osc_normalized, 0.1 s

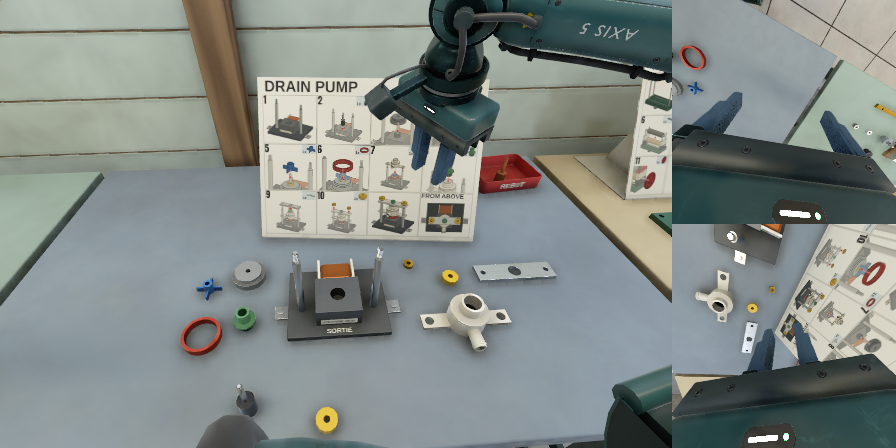R 455 -255 1017, 20 -12 -97, 92 36 15, 28. L 402 348 1014, 0 0 -100, 0 100 0, 110. Base. Head -16 42. Camera 110 -23 1265, 72 -20 -67, -27 -96 0

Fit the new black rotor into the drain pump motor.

[-0.070, 0.126, -0.020, 0.026, 0.021, -0.060, 0.50, 0.000, 0.000, 0.000, 0.000, 0.000, 0.000, -1.00, 0.000, 0.000, 0.000, 0.000, 0.000]
